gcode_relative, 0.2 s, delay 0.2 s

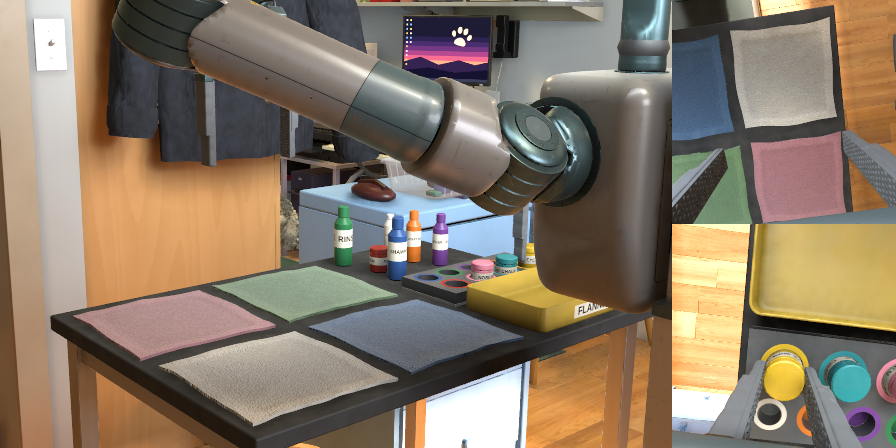R 487 -341 814, 0 0 -100, 3 100 0, 41. L 473 339 1074, 0 0 -100, 0 100 0, 128. Base. Camera -639 1108 1274, 75 -63 -22, -64 -77 1

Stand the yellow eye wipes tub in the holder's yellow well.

T1 G91 G1 X0.2 Y0.2 Z-2.2 A0.0 B0.0 C0.0 S36.4
